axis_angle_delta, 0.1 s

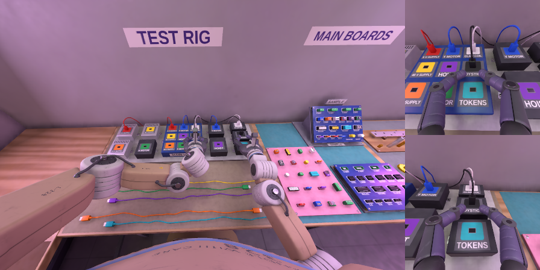R 530 -201 877, 93 0 -36, 0 -100 1, 25, tips 0 -21 146, 0 21 147. L 521 36 878, 87 6 -50, 6 -100 -1, 23, tips 0 21 146, 0 -19 147. Base. Head 0 48. Camera 99 -1 1375, 67 0 -75, 0 -100 0

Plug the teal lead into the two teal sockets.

right position: 0.0 0.0 0.2; rotation: 0.18 0.88 -0.45 0.1; gripper: 2.5; index: 0.0 0.0 0.0
left position: 0.0 0.0 0.2; gripper: 2.3; thumb: 0.0 0.0 0.0; index: 0.0 0.0 0.0
base: 0.0 0.0 0.0
